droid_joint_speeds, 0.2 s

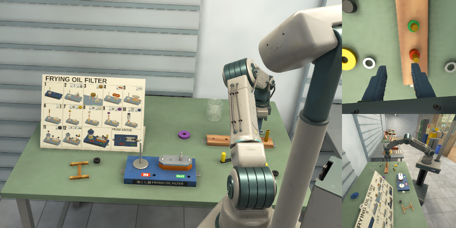R joints 50 59 -33 73 32 57 58, 280 -592 110, -4 -1 -100, 56 -83 -1, 36. Torso joints 599. Base. Camera -195 785 1060, 47 -70 -54, -81 -58 4

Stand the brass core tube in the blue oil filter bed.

[0.50, 0.40, 0.07, -0.87, 0.03, 0.42, -0.07, 0.67, 0.000, 0.000, 0.000, 0.00]
